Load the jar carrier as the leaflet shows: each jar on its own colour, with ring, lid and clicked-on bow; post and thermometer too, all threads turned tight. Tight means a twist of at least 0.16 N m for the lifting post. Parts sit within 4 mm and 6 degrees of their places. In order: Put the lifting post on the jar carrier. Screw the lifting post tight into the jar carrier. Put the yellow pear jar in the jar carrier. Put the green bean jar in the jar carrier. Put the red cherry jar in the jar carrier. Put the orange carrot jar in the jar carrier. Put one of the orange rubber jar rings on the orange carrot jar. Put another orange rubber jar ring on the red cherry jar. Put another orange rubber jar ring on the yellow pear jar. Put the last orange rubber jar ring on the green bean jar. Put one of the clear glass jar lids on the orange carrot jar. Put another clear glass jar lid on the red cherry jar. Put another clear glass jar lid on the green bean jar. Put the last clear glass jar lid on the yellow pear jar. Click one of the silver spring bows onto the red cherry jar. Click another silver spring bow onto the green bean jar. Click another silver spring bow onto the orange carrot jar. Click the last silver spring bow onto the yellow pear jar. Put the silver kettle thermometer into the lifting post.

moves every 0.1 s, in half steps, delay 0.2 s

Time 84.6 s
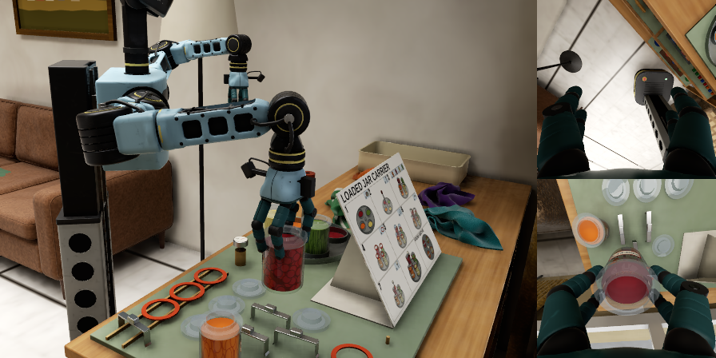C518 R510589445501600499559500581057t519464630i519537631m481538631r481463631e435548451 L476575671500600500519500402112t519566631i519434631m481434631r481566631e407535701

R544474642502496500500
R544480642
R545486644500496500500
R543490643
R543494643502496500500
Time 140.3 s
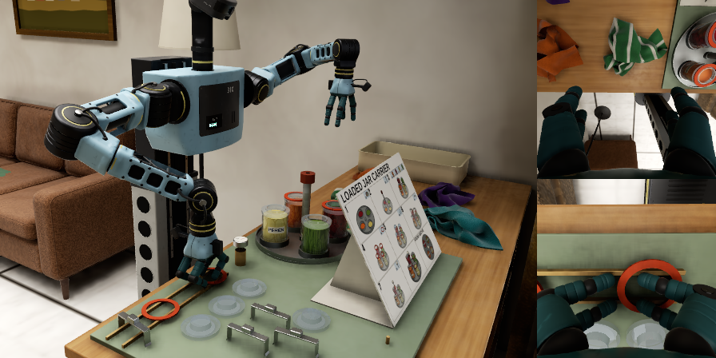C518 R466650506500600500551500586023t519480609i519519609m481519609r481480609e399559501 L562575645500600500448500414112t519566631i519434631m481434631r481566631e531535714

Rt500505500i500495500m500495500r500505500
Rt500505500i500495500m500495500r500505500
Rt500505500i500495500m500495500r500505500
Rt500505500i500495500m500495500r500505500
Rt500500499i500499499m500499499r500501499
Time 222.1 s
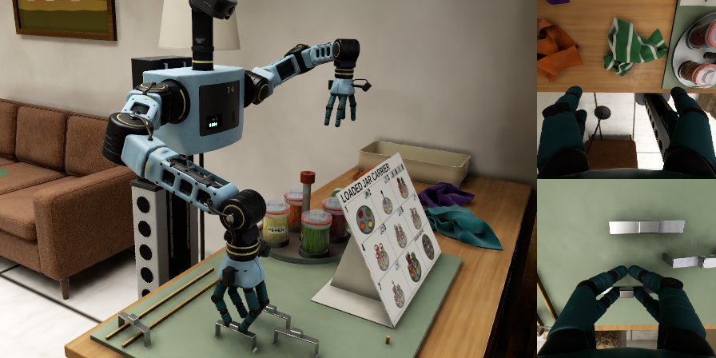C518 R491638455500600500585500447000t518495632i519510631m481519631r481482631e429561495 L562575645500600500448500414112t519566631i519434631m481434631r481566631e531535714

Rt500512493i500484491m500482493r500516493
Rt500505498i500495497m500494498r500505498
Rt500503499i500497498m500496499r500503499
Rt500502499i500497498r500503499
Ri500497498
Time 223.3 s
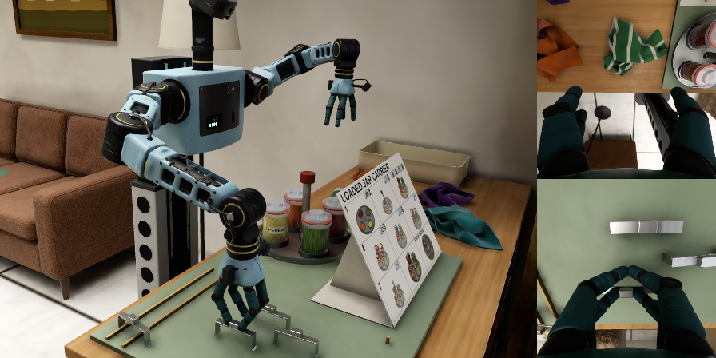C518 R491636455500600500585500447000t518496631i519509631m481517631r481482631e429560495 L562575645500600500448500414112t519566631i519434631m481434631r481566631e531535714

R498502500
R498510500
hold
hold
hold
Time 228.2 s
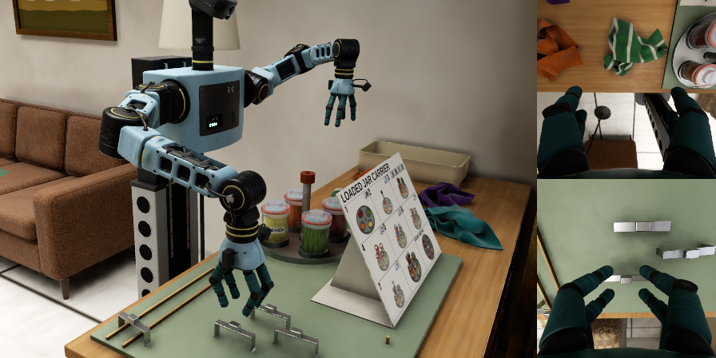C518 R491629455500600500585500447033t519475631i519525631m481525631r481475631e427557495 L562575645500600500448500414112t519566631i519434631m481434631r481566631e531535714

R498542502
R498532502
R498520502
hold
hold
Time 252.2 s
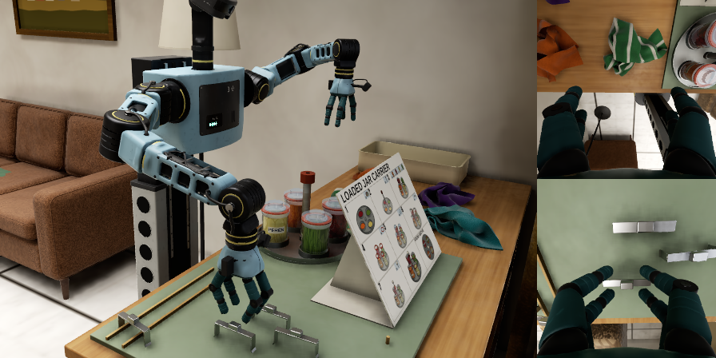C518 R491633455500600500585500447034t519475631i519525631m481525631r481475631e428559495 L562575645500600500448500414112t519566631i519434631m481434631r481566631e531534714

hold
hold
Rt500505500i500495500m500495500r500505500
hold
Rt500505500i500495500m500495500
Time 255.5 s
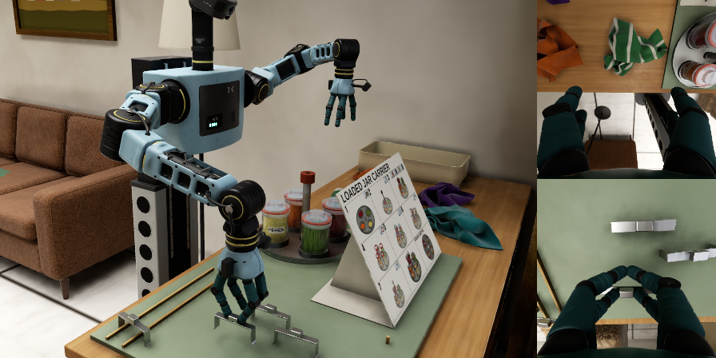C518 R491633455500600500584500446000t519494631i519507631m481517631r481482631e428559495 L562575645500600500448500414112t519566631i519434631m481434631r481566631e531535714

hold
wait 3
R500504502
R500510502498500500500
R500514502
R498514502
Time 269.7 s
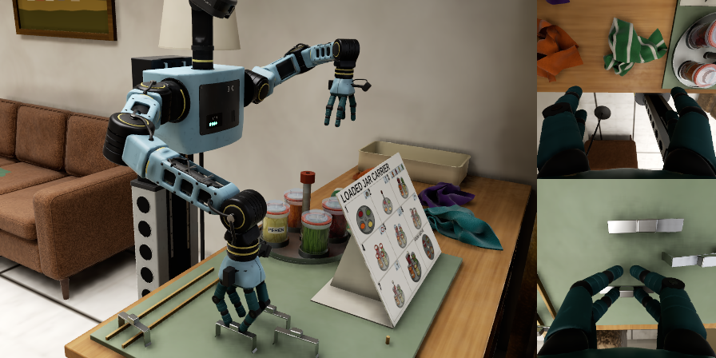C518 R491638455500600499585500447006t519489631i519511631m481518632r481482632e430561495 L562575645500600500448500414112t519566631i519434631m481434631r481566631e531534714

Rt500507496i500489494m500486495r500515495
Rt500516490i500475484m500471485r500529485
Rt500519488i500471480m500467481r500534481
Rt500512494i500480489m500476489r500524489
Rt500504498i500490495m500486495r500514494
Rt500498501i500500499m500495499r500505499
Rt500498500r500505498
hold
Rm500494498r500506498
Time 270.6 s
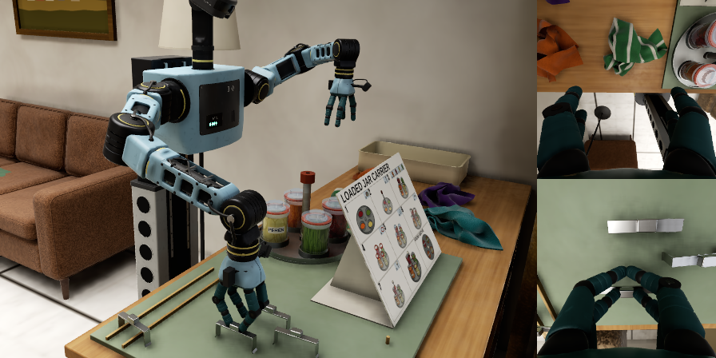C518 R491638455500600500585500447000t519494630i519507630m481517631r481483631e430561495 L562575645500600500448500414112t519566631i519434631m481434631r481566631e531534714

Rt500510495i500483491m500478490r500522490
Rt500521488i500470479m500463478r500537478
Rt500523485i500467474m500460473r500541473
Rt500516490i500475482m500467481r500533481
Rt500509494i500484489m500476488r500525488
Rt500503498i500493496m500485494r500516494
Rt500496501i500503501m500495498r500506498
Ri500504501r500505498
Rt500497501
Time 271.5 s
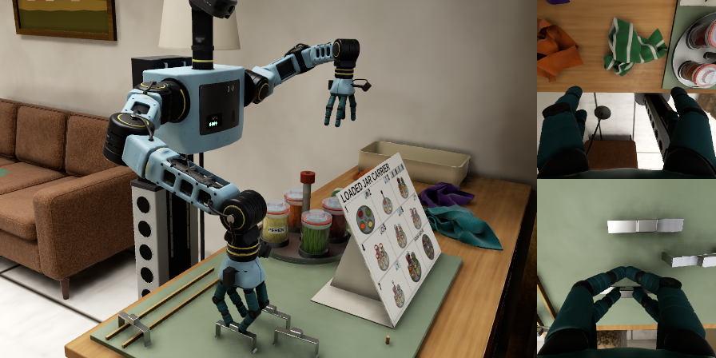C518 R491638455500600500585500447000t519494628i519505628m481516631r481484631e430561495 L562575645500600500448500414112t519566631i519434631m481434631r481566631e531534714

Rt500504498i500494497m500486495r500513495
Rt500516492i500477486m500470485r500530485
Rt500525484i500465472m500458471r500542471
Rt500522486i500470476m500460473r500540473
Rt500515491i500477484m500467481r500533481
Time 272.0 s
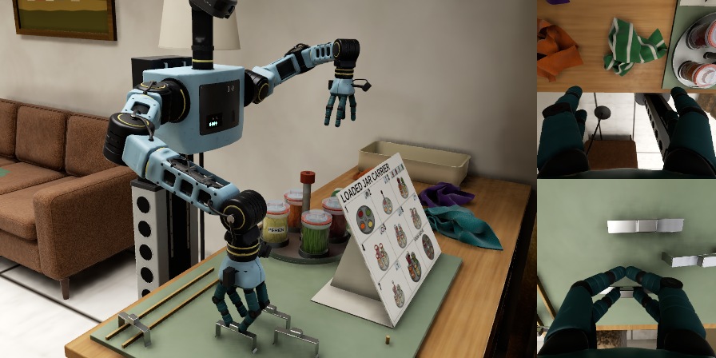C518 R491638455500600500585500447000t519493628i519505627m481516631r481484631e430561495 L562575645500600500448500414112t519566631i519434631m481434631r481566631e531534714

Rt500509495i500486491m500475488r500525488
Rt500502499i500495497m500484494r500516494
Rt500496502i500504502m500494498r500506498
Rt500495502i500505502m500495498r500505498
hold
Rt500504498i500495497m500487495r500513495
Rt500517491i500477486m500470485r500530485
Rt500526483i500465472m500458471r500542471
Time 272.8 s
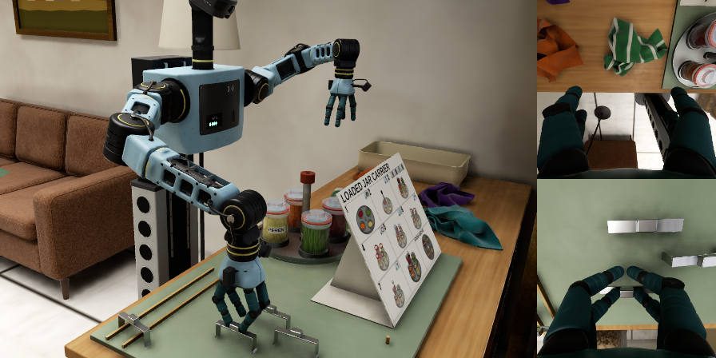C518 R491638455500600500585500447003t519489630i519508629m481517631r481483631e430561495 L562575645500600500448500414112t519566631i519434631m481434631r481566631e531534714

Rt500521487i500470477m500460473r500540473
Rt500515492i500478485m500467481r500533481
Rt500508496i500487492m500475488r500525488
Rt500502500i500496498m500484494r500516494
Rt500496502i500505502m500494498r500506498
Rt500495502i500506502m500495498r500505498
Ri500505502
Rt500509496i500487493m500478491r500522491
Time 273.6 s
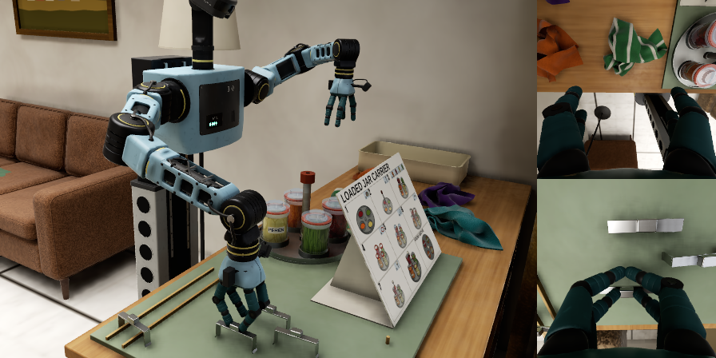C518 R491638455500600500585500447000t519492628i519505627m481517631r481484631e430561495 L562575645500600500448500414112t519566631i519434631m481434631r481566631e531534714

Rt500522487i500471479m500463478r500536478
Rt500526483i500465472m500457470r500543469
Rt500518489i500475482m500463477r500537477
Rt500511494i500483490m500471485r500529485
Rt500505498i500492496m500480491r500520491
Rt500499501i500501501m500489496r500511496
Rt500495503i500506503m500495499r500505499
Rt500496502
Rt500499500i500501500m500491497r500510497
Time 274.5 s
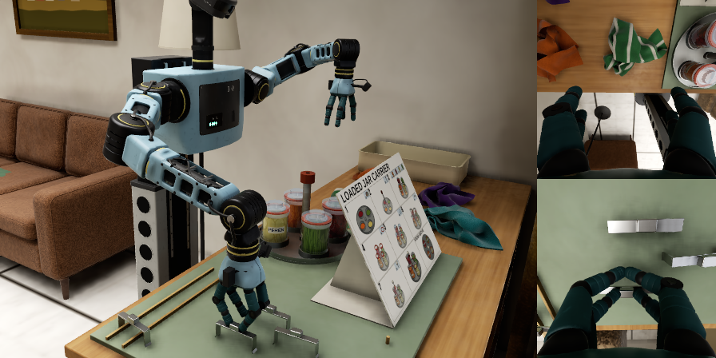C518 R491638455500600500585500447000t519492629i519505627m481517631r481484631e430561495 L562575645500600500448500414112t519566631i519434631m481434631r481566631e531534714

R498496500t500513493i500482489m500473487r500527487
R498486500t500524484i500468475m500460473r500540473
R498474500t500523484i500468474m500457469r500543469
R496466503t500517489i500476482m500463477r500537476
R496470503t500511494i500484490m500471485r500529484
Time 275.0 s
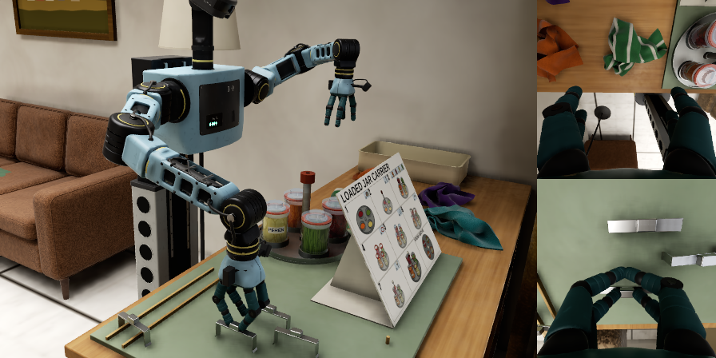C518 R491637455500600500585500447000t519494627i519503625m481516631r481485631e430560495 L562575645500600500448500414112t519566631i519434631m481434631r481566631e531534714

R496486503502502500500t500504498i500493496m500480491r500520491
R496504503t500498501i500502501m500489496r500511496
Rt500494502i500508503m500495498r500505498
Rt500495502i500507503
R498502502t500503499i500497499m500487495r500513495
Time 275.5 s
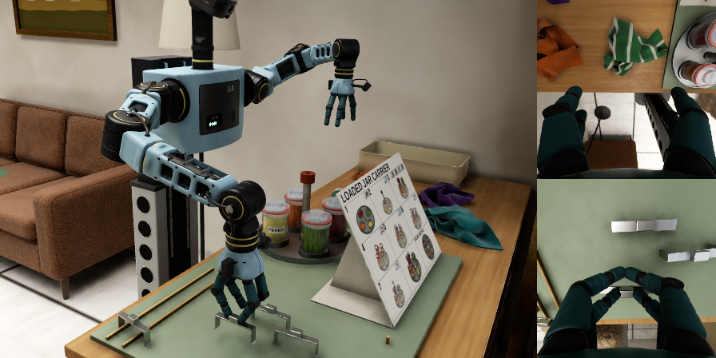C518 R491634455500600500584500446000t519492628i519505626m481517631r481484631e428559495 L562575645500600500448500414112t519566631i519434631m481434631r481566631e531534714

Rt500517492i500478487m500470485r500530484
Rt500526484i500465473m500458472r500542471
Rt500520487i500471478m500460473r500540473
Rt500514492i500479486m500467481r500533481
Rt500508496i500488493m500475488r500525488
Rt500501500i500497499m500484494r500516494
Rt500495503i500506503m500494498r500506498
Rt500495502i500507503m500495498r500505498
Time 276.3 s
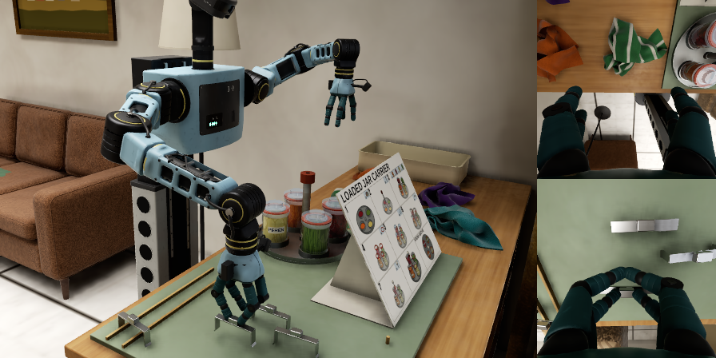C518 R491634455500600500584500446000t519493627i519504626m481516631r481484631e429560495 L562575645500600500448500414112t519566631i519434631m481434631r481566631e531534714

Rm500495498r500506498
Rt500511495i500485492m500477490r500524489
R498500500t500523487i500469478m500462477r500538477
R498506500498498500500t500525484i500465472m500457470r500543469
R500512500t500518488i500474480m500462475r500538475
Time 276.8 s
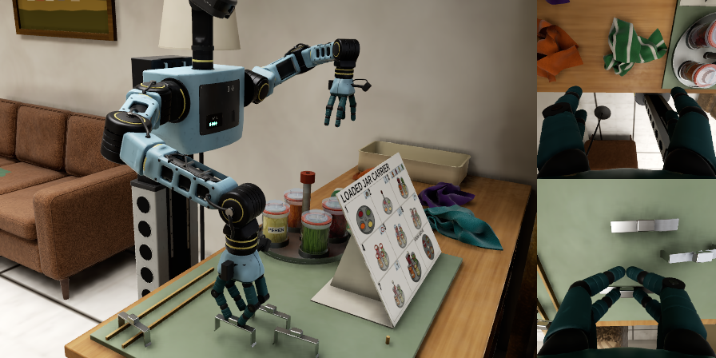C518 R491634455500600500584500446000t519493628i519505626m481516631r481484631e429560495 L562575645500600500448500414112t519566631i519434631m481434631r481566631e531534714

R500516502t500512493i500482488m500470483r500531483e508500501
R500514502t500506497i500490494m500478490r500522489e508498501
R498508500t500500501i500499500m500487496r500513495
Rt500495502i500507503m500495498r500505498
Rt500495502m500495498
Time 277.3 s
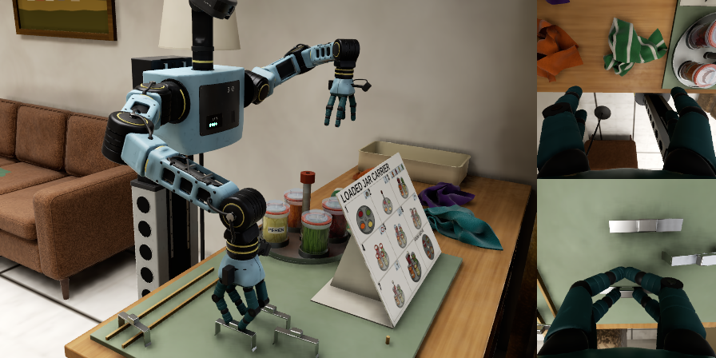C518 R491637455500600500585500447000t519493628i519504626m481516631r481484631e429560495 L562575645500600500448500414112t519566631i519434631m481434631r481566631e531535714

Rt500499501i500502501m500491497r500510497
Rt500513493i500482489m500473487r500527487
Rt500524485i500467476m500460474r500540474
Rt500523484i500468473m500457469r500543469
Rt500518488i500474479m500461474r500539474
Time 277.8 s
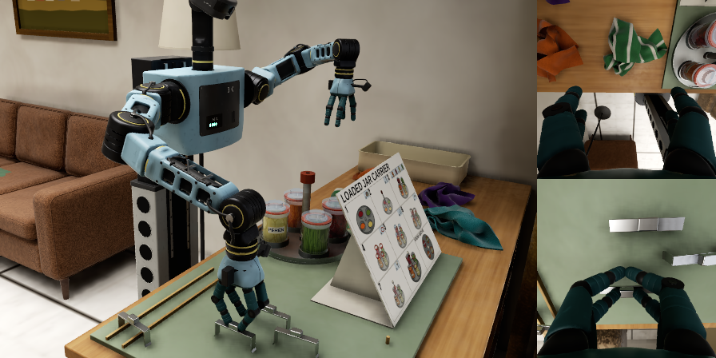C518 R491637455500600500585500447000t519493628i519504626m481516631r481484631e430560495 L562575645500600500448500414112t519566631i519434631m481434631r481566631e531535714

Rt500502497i500493494m500477488r500522488
Rt500482503i500518504m500500498r500499498
Rt500475504i500529506m500509500r500491500
Ri500527506m500510500r500490500
Rt500490502i500516503m500510501r500490501
Rt500499501i500505501m500504501r500496501
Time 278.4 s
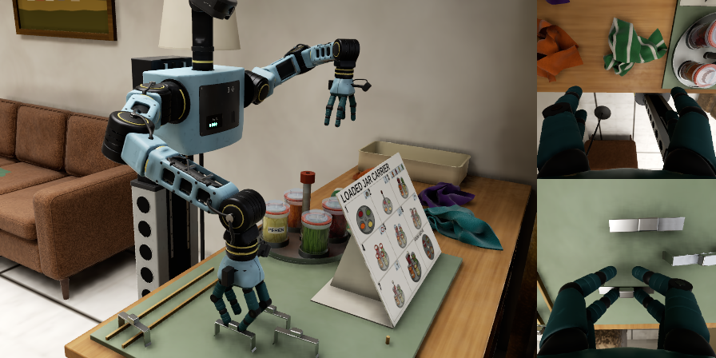C518 R491637455500600500585500447029t519475630i519520629m481520630r481480630e430560495 L562575645500600500448500414112t519566631i519434631m481434631r481566631e531535714

Rt500502500i500499500
Rt500502500m500499500r500501500
Rt500502500i500498500
Rt500502500i500498500
Rt500502500i500498500
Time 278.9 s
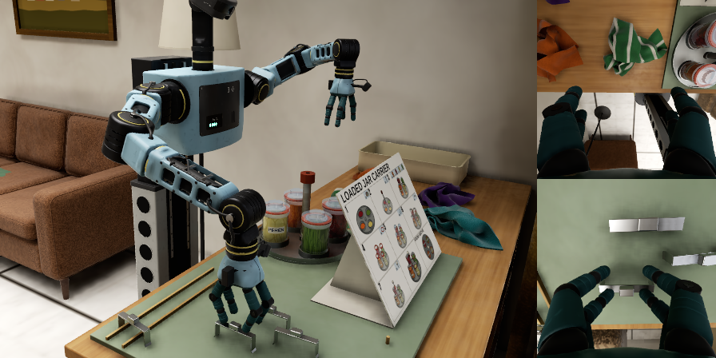C518 R491637455500600500585500447041t519471631i519529631m481526631r481474631e430560495 L562575645500600500448500414112t519566631i519434631m481434631r481566631e531535714

hold
Rt500501500
Rt500501500i500499500
hold
Rt500501500i500498500
hold
Ri500499500
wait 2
R498484502
R498468502
R498452502
R498446502
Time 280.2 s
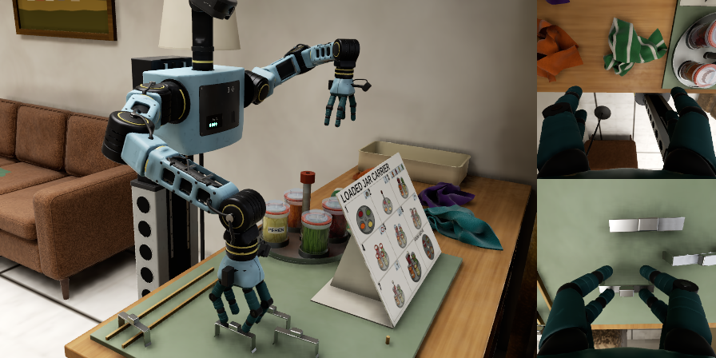C518 R491637455500600500585500447034t519475631i519525631m481526631r481474631e429560495 L562575645500600500448500414112t519566631i519434631m481434631r481566631e531535714

R498458502
R498474502
hold
hold
hold
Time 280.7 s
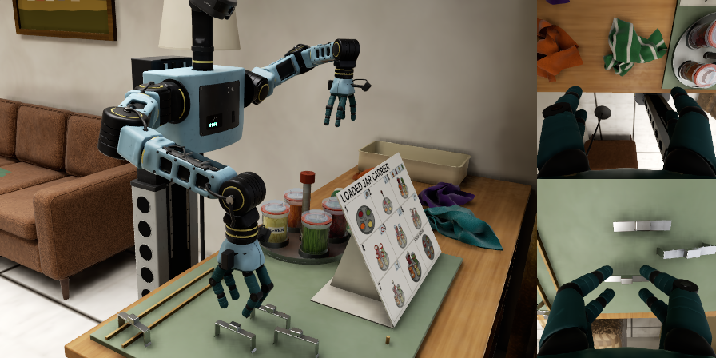C518 R491629455500600499585500447034t519475631i519525631m481526631r481474631e427557495 L562575645500600500448500414112t519566631i519434631m481434631r481566631e531535714

hold
R498498502
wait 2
R500510502500500498500
R500524502
R500538502
R500544502
R500542500
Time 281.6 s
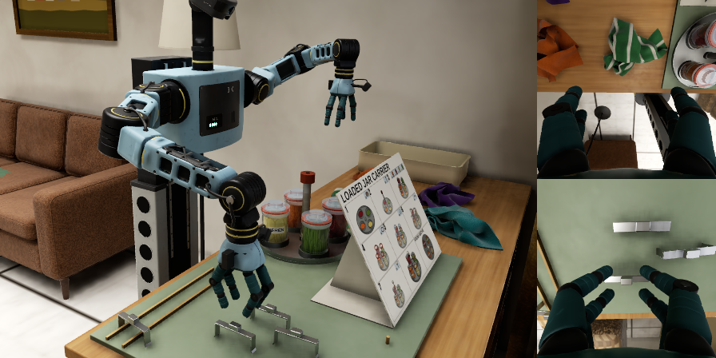C518 R491630455500600500585500447034t519475631i519525631m481526631r481474631e427557495 L562575645500600500448500414112t519566631i519434631m481434631r481566631e531535714

R500532500500502500500
R498520502
hold
hold
Rt500506500i500496500m500495500r500505500
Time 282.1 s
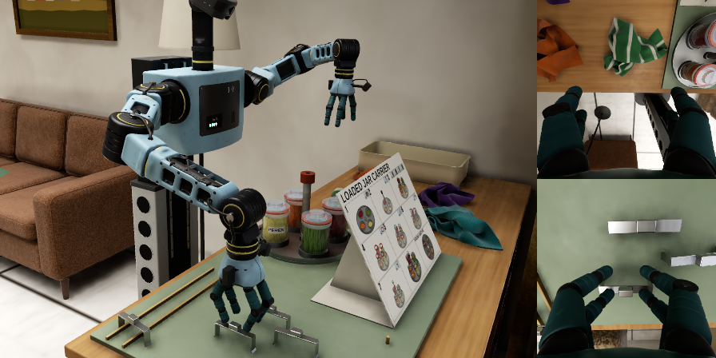C518 R491637455500600500584500446034t519475631i519525631m481526631r481474631e430560495 L562575645500600500448500414112t519566631i519434631m481434631r481566631e531535714

R498498500
Rt500506500i500496500m500495500r500505500
Rt500506500i500496500m500495500r500505500
Rt500506500i500496500m500495500r500505500
Rt500506500i500496500m500495500r500505500
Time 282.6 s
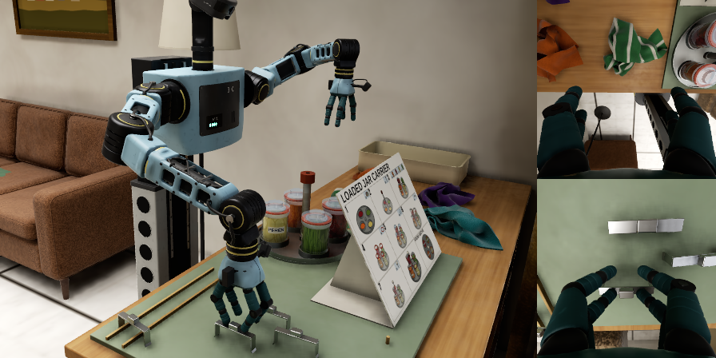C518 R491638455500600500584500446025t519480631i519522631m481521631r481479631e429560495 L562575645500600500448500414112t519566631i519434631m481434631r481566631e531535714

Rt500506500i500496500m500495500r500505500
Rt500506500i500496500m500500499r500501500
Rt500506500i500496501m500500499
Rt500506499i500496500r500500499
Rt500505500i500495500
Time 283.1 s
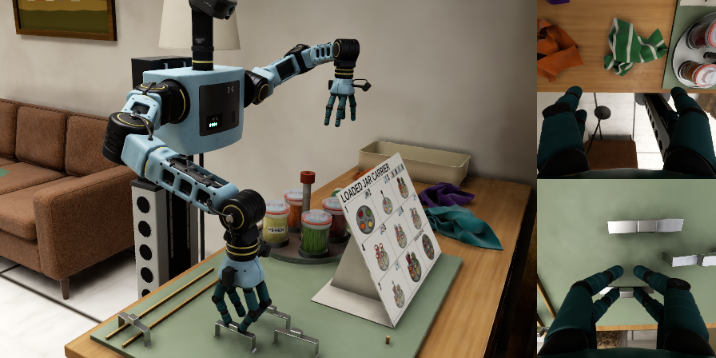C518 R491638455500600500584500446010t519489631i519516631m481518632r481482632e429560495 L562575645500600500448500414112t519566631i519434631m481434631r481566631e531535714

Rt500503500i500495500m500500501
Ri500495500m500500501
Ri500495500m500501500
Ri500494500m500500499
Rt500504498i500494498m500493498r500505499
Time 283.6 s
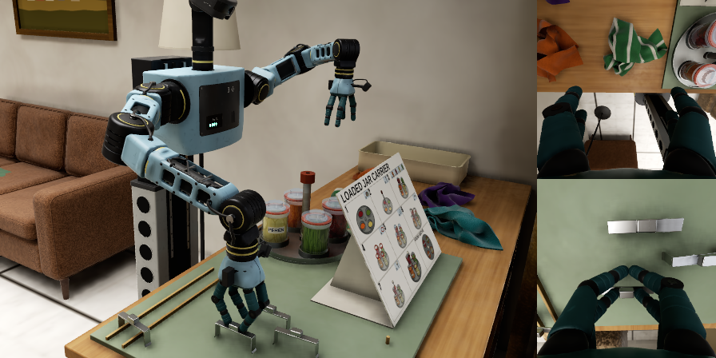C518 R491638455500600500584500446000t519496631i519510631m481519631r481482631e429560495 L562575645500600500448500414112t519566631i519434631m481434631r481566631e531535714

Ri500495497
Rt500505498r500505499
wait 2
R498486502
R498474502
R498466502
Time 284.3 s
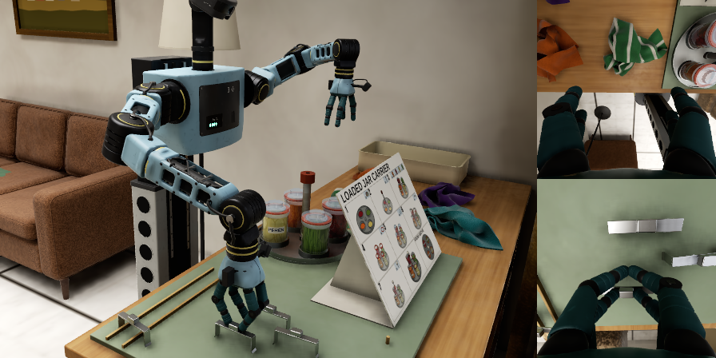C518 R491638455500600500584500446000t519497631i519509631m481517631r481482631e429560495 L562575645500600500448500414112t519566631i519434631m481434631r481566631e531535714

R496468501t500503499i500495498
R498486502
R498502500
R498510502t500502498
Ri500496498
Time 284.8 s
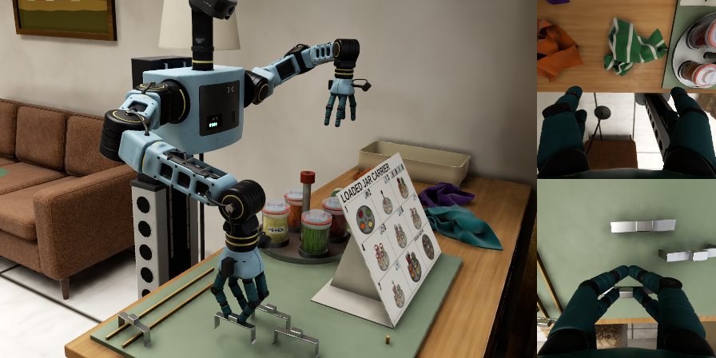C518 R491633455500600500584499446000t519497631i519509631m481517631r481482631e428559495 L562575645500600500448500414112t519566631i519434631m481434631r481566631e531535714

R498502502
hold
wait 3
R498504502
R498510500502500500500t500502499
R498516500
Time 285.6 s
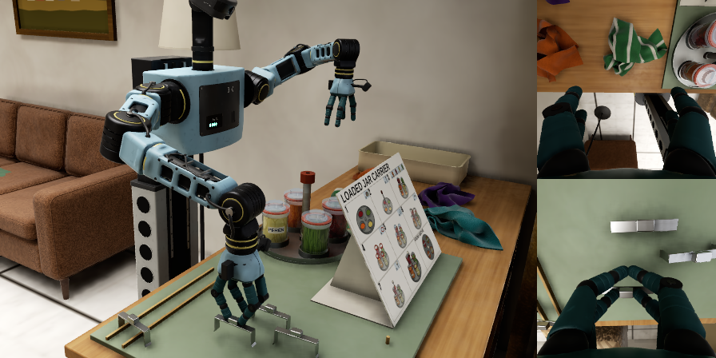C518 R491634455500600500584500446000t519496630i519509631m481517631r481482631e428559495 L562575645500600500448500414112t519566631i519434631m481434631r481566631e531535714

R500516500
hold
hold
R498500502
hold
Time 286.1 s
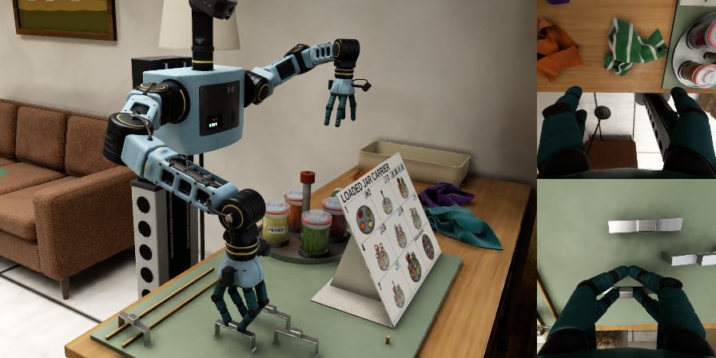C518 R491637455500600501584500446000t519496630i519509631m481517631r481482631e429561495 L562575645500600500448500414112t519566631i519434631m481434631r481566631e531535714

hold
Rt500500499i500499499m500496499r500504499
Rt500491501i500506500m500501499r500500499
Rt500481501i500515501m500506500r500495500
Rt500480501i500517501m500508500r500493500
hold
Ri500506500
hold
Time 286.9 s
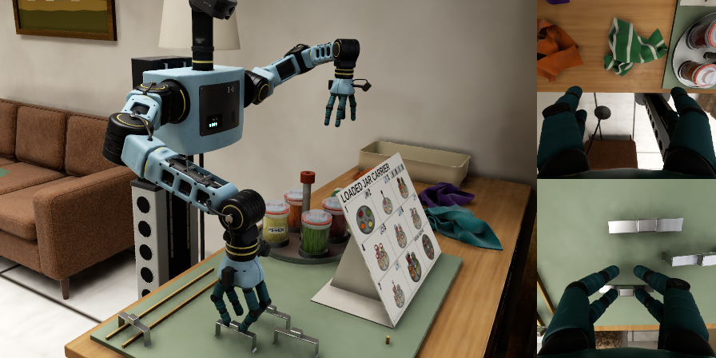C518 R491637455500600501584500446024t519480631i519520631m481521631r481479631e429561495 L562575645500600500448500414112t519566631i519434631m481434631r481566631e531535714

hold
Rt500501500i500499500
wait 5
R498486502
R498470502
R498454502498500500500e495478497
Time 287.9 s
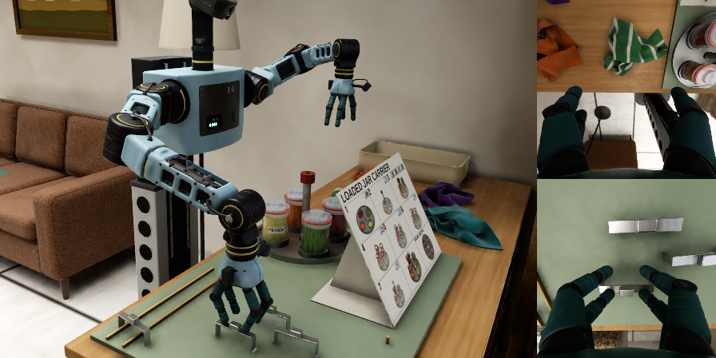C518 R491637455500600501584500446034t519475631i519525631m481525631r481475631e429561495 L562575645500600500448500414112t519566631i519434631m481434631r481566631e531535714

R498448500
R498456502
hold
R496488503500500502500
hold
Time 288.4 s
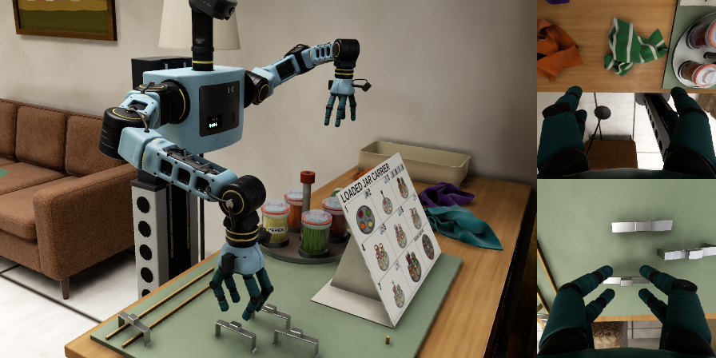C518 R491630455500600500584500446034t519475631i519525631m481525631r481475631e428557495 L562575645500600500448500414112t519566631i519434631m481434631r481566631e531535714

hold
hold
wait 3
R500510502
R500522502500500498500
R502538502500502498500
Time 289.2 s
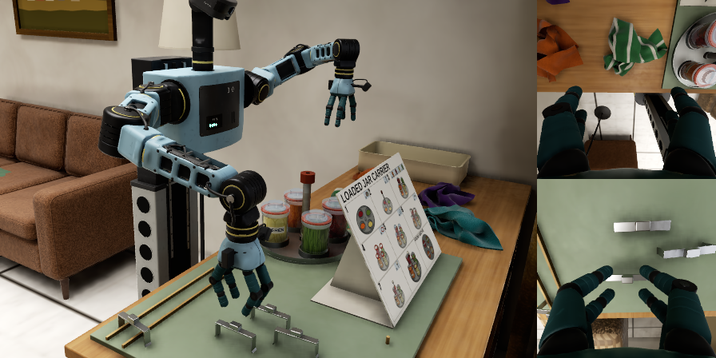C518 R491628455499600500584500446034t519475631i519525631m481525631r481475631e428557495 L562575645500600500448500414112t519566631i519434631m481434631r481566631e531535714

R500544502
R500542502
R498532502
R498518502
hold
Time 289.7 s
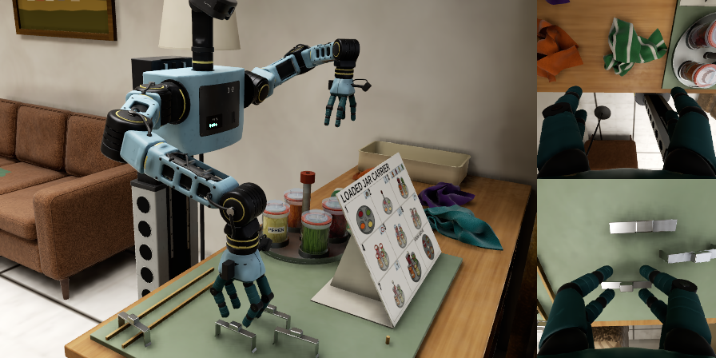C518 R491635455500600500584500445034t519475631i519525631m481525631r481475631e429559495 L562575645500600500448500414112t519566631i519434631m481434631r481566631e531535714

R498502500
Rt500505500i500494500m500495500r500505500
hold
Rt500506500i500494500m500495500r500505500
Rt500506500i500494500m500495500r500506500
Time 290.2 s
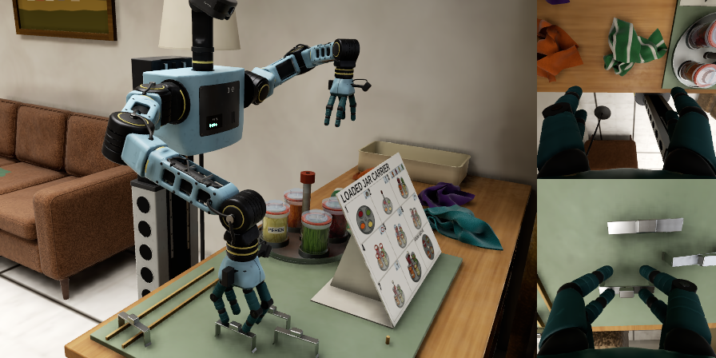C518 R491638455500600500584500445032t519476631i519524631m481525631r481476631e430560495 L562575645500600500448500414112t519566631i519434631m481434631r481566631e531535714

Rt500505500i500494500m500495500r500506500
Rt500506500i500494500m500495500r500506500
Rt500506500i500494500m500498500r500506500
Rt500506500i500494500m500500499r500501500
Rt500506500i500494500r500500499
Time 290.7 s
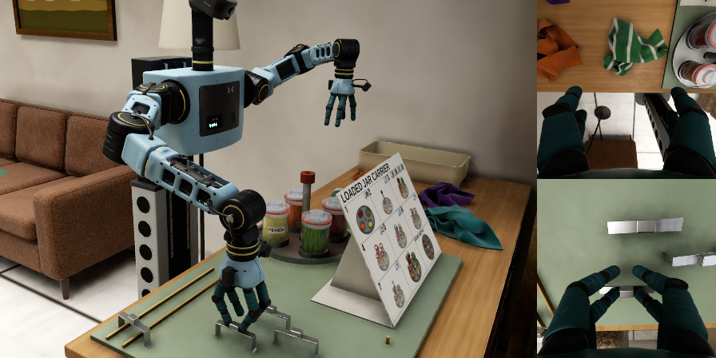C518 R491638455500600500584500445014t519485631i519515631m481518631r481482632e430560495 L562575645500600500448500414112t519566631i519434631m481434631r481566631e531535714

Rt500506500i500494500r500500499
Rt500504500i500496499m500499500r500503499
Rt500506496i500489494m500488496r500514495
Rt500515490i500475484m500473488r500529486
Rt500518488i500471480m500468483r500533482
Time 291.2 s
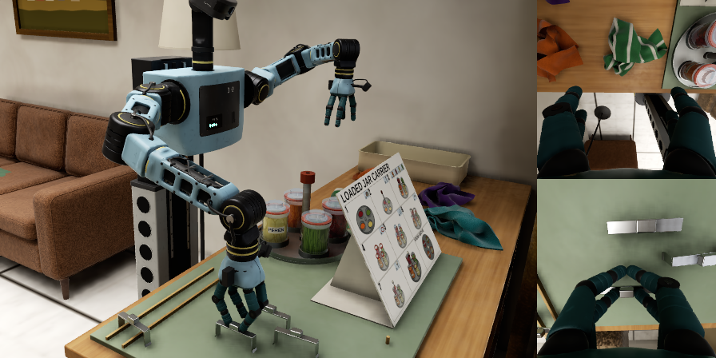C518 R491638455500600500584500445000t519493632i519507632m481519631r481482631e430560495 L562575645500600500448500414112t519566631i519434631m481434631r481566631e531535714

R498498502t500512494i500481489m500477490r500523489
Rt500504498i500491495m500487495r500514495
Rt500498501i500500499m500496499r500505499
Rt500498500i500500499
Ri500500499
hold
Rt500511495i500484491m500478491r500522490
Rt500521487i500470478m500464479r500536477
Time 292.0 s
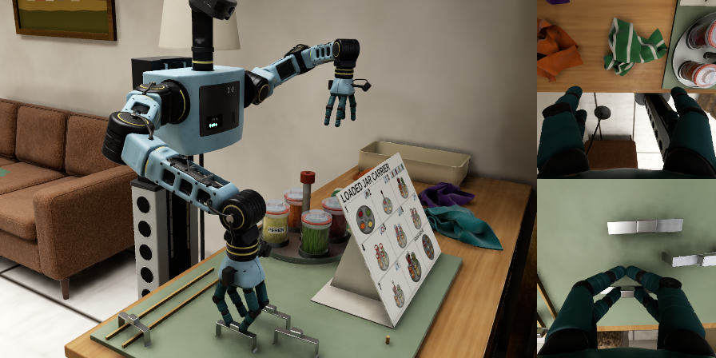C518 R491638455500600500584500445000t519492630i519507630m481519631r481484631e430560495 L562575645500600500448500414112t519566631i519434631m481434631r481566631e531535714

Rt500523485i500467474m500460474r500540472
Rt500516490i500475483m500467482r500532481
Rt500509495i500484490m500476489r500524488
Rt500502498i500493496m500485494r500515494
Rt500496501i500503500m500495498r500505498
Rt500496501i500504501m500495499r500505498
Rr500505498
Rt500504498i500494497m500487495r500513495
